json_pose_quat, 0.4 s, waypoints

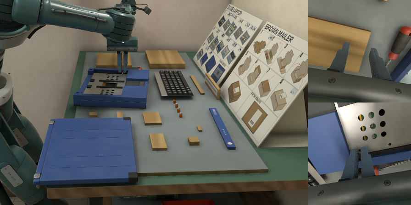R 415 116 60, 0 0 -100, -96 27 0, 7. L 472 306 112, 0 0 -100, -14 -99 0, 39. Base. Camera 151 -1304 506, 25 90 -37, 97 -25 3
{"right": {"position": [0.415, 0.116, 0.060], "rotation": [0.000, -0.602, 0.798, -0.002], "gripper": 0.007}, "left": {"position": [0.472, 0.306, 0.112], "rotation": [0.002, 0.998, -0.069, 0.002], "gripper": 0.039}, "base": [0.000, 0.000, 0.000]}

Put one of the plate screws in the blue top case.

{"right": {"position": [0.415, 0.115, 0.056], "rotation": [0.001, -0.600, 0.800, 0.008], "gripper": 0.000}}
